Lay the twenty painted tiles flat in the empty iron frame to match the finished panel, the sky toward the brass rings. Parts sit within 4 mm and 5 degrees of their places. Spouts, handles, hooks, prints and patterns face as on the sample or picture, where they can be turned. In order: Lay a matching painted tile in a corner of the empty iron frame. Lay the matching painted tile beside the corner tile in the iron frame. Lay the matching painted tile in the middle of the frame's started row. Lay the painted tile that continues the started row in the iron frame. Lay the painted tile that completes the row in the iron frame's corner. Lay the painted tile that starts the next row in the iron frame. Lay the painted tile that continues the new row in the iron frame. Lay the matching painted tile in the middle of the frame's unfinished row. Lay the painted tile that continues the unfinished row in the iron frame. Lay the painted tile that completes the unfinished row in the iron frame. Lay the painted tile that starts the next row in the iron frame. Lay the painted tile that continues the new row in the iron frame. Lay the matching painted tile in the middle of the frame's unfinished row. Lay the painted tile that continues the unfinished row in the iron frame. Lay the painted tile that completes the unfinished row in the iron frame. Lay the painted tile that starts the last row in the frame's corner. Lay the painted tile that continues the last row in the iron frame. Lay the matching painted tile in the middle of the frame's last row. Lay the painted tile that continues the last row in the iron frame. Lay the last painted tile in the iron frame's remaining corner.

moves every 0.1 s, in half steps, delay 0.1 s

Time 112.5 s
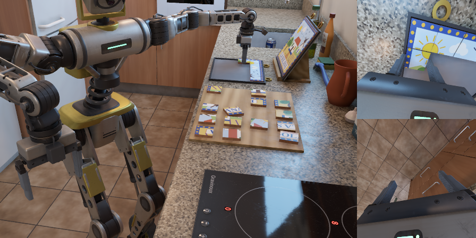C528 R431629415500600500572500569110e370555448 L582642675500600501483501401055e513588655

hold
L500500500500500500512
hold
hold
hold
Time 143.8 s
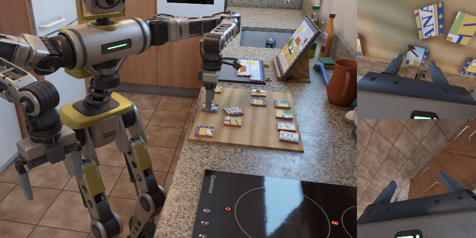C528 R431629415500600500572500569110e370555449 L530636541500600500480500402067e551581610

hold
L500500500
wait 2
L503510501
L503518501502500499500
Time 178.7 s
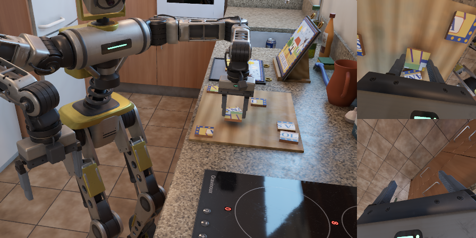C528 R431629415500600500572500569110e370555449 L548635518500600500402500522055e555582589

L510490599501536502500
L513496614501542502500
L512498619502544503500
L511500622502544503500
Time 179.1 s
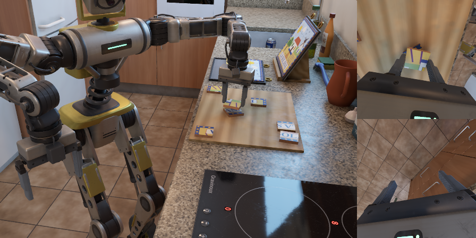C528 R431629415500600500572500569110e370555449 L550633538499600500411499546055e552582609

L511500622504546502500
L513500621503546501500
L513500621503546501500
L513500621504546502500
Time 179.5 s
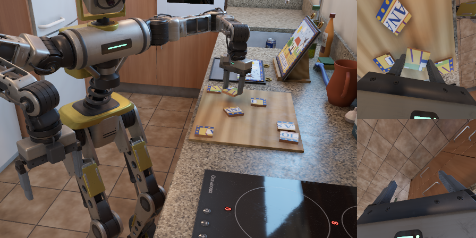C528 R431629415500600500572500569110e370555449 L553633565498600502432497574055e539583634

Re502500499 L513500621504546502500e416510572
L513502621503546501500
L513506621503546501500
L514508623503546501500
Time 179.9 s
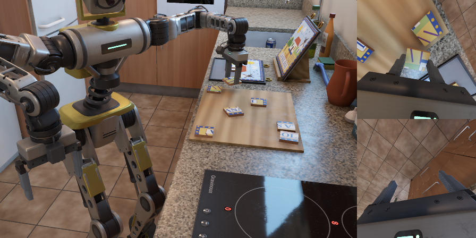C528 R431629415500600500572500569110e370555448 L555633592498600504462495592055e520585651

L514508620504546499500e421506533
L513510618504546499500e432506524
L512512609503542501500e442502517
L511508593503536501500e453504512
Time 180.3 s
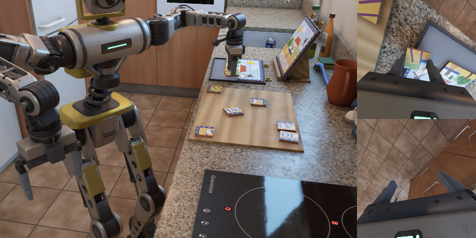C528 R431630415500600500572500569110e370555448 L559635618500600507495493600055e502586659

L508506567502526499500
L504506536502516499500
L502504513
hold
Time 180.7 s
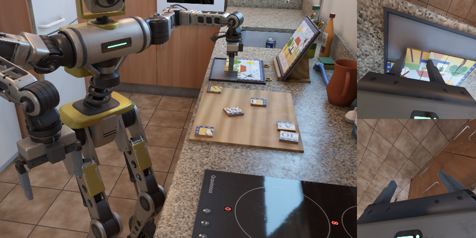C528 R431630415500600500572500569110e370555448 L560637634501600507515493599055e494586661

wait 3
L500500500
hold
hold
L502504499502502499500
L502510499503502501500
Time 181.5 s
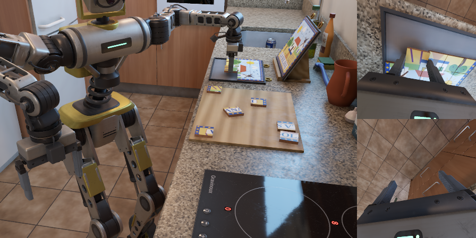C528 R431629415500600500572500569110e370555448 L560637634502600508516492598055e494586661

L502514499
L500516500
L501512502
L503508505
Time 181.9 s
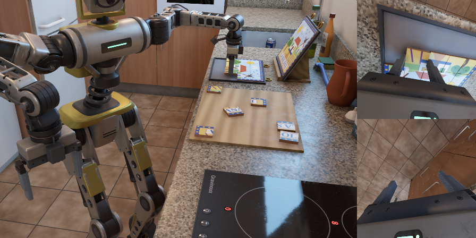C528 R431629415500600500572500569110e370555448 L561640634501600509517491598055e495586661

hold
L501502502
hold
hold
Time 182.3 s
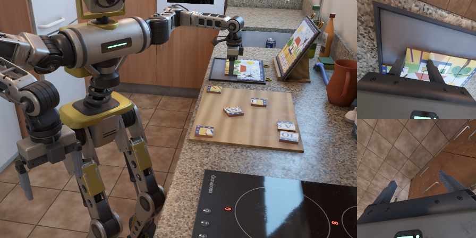C528 R431629415500600500572500569110e370555448 L561641635501600509517491598055e495586661

L500500500500500500512
hold
hold
hold
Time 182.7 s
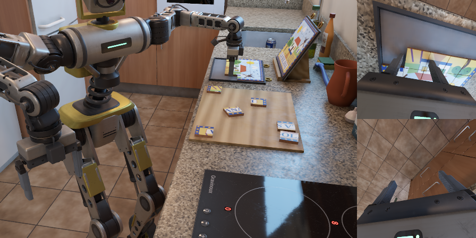C528 R431629415500600500572500569110e370555448 L561641635501600509517491598067e495586661

L500496500
L500482500
L497468495
L490466478e498504501
L481472457497500499500
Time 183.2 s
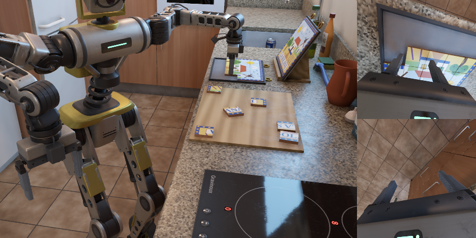C528 R431629415500600500572500569110e370555448 L561638634501600509517491598067e495585661

L469480427496502501500
L456486404494502502500e517502496
L450494392494502502500e527508494
L451502389494502502500e539504491
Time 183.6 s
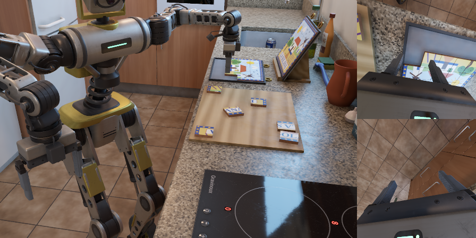C528 R431630415500600500572500569110e370555448 L554633619501600506518494598067e497586660

L451508389494502502500e553498482
L450512392494502502500e561496479
L457514406494500502500e559494478
L465514425e557496477
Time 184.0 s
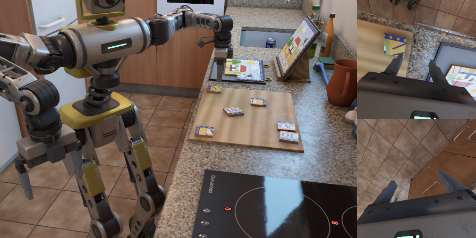C528 R431629415500600500572500569110e370555448 L543634595501600502519497598067e508586657

L478510452497502502500e538496482
L489508476e518502491
Le507502496
L501500497
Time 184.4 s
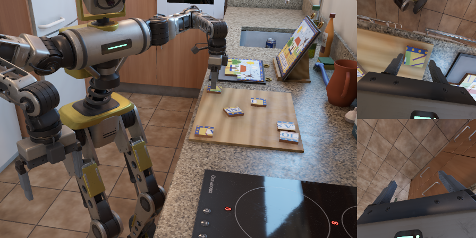C528 R431629415500600500572500569110e370555448 L537636584500600501520500598067e517586653

hold
hold
hold
L502510499499498498500
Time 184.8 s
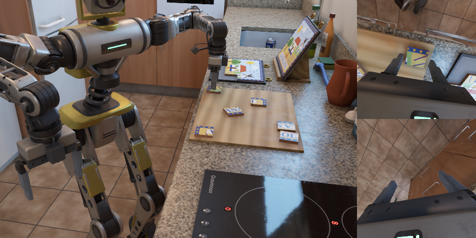C528 R431629415500600500572500569110e370555448 L537636584500600500520500598067e517586652

L503520498
L502520499
L500514500
L500508500
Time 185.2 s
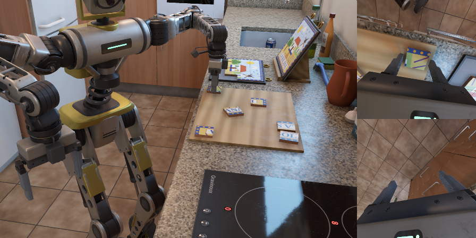C528 R431629415500600500572500569110e370555448 L538640583500600500519500598067e517585652

hold
hold
hold
L500500500500500500481
hold
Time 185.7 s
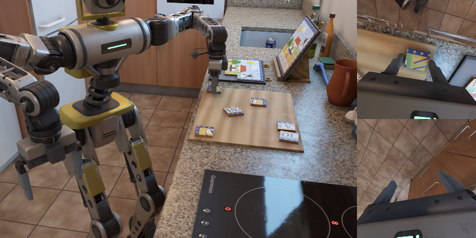C528 R431629415500600500572500569110e370555448 L538641583500600500519500598067e517585652

hold
hold
L500492500
L500478500500500500504
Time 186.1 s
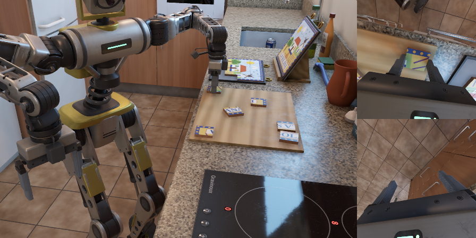C528 R431629415500600500572500569110e370555448 L538640583500600500519500598055e517585652

L502472503500498500500
L504474507498492501500
L509478518498476501500
L518484534497458499500
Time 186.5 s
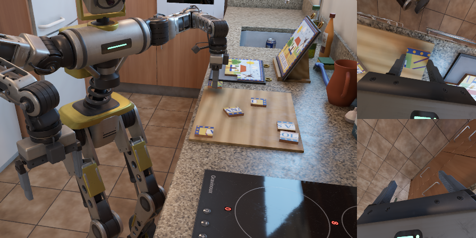C528 R431629415500600500572500569110e370555448 L539635584500600499514501599055e516585653

L526490547497442499500e457508519
L529496555497432499500e451510520
L530500557497430499500e451506520
L531502558499430498500e456502517
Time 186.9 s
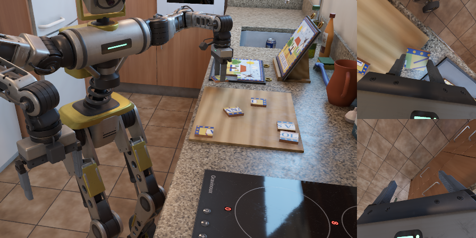C528 R431629415500600500572500569110e370555448 L544633595501600497468503595055e507587657

L531504558498428497500e458504513
L531506558498428497500e463504510
L531510558498430497500e470506505
Re502498499 L531510558498430497500
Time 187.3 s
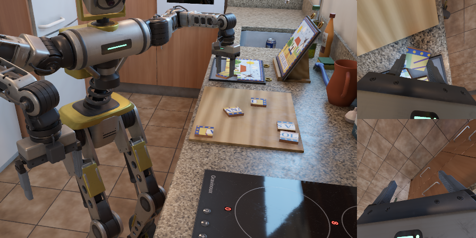C528 R431629415500600500572500569110e370556449 L551634608505600496423506564055e498588660

L528512553499436496500e479498504
Re498504501 L523508545501446497500e488492503
L517506532501460497500
L509506518499478498500
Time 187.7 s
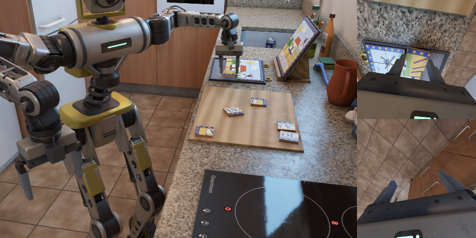C528 R431630415500600500572500569110e370555448 L557637619508600499403508523055e494588661

L506502508500492500500
hold
L500500500500500500500
hold
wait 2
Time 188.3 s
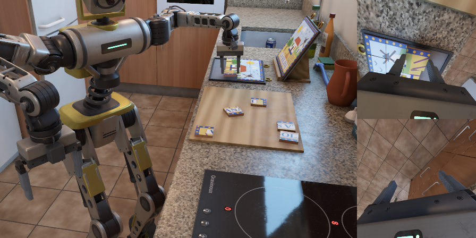C528 R431629415500600500572500569110e370555448 L558637621508600499402509516055e493588661

L501504497
L501510497500498500500
L502516499
L500516500
L501512502
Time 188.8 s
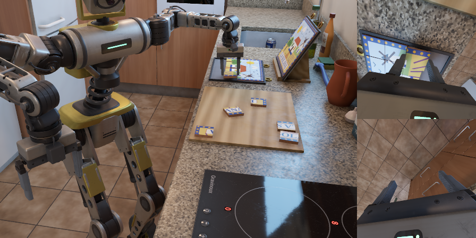C528 R431629415500600500572500569110e370555448 L558639621508600499402508516055e493588661

L503508501
hold
L502502499
hold
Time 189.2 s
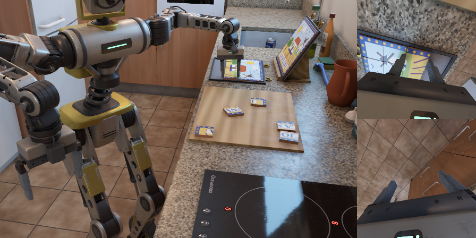C528 R431629415500600500572500569110e370555448 L559641621508600499402508516055e494588661

hold
L500500500500500500512
hold
hold
hold
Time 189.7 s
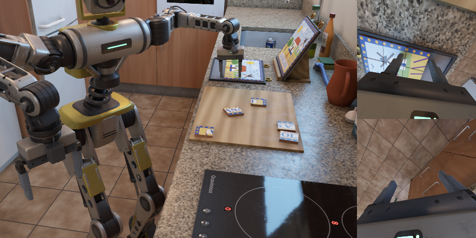C528 R431629415500600500572500569110e370555448 L559641621508600499402508516067e494588661

L500496500
L502482499
L501468494e504504499
L505466478
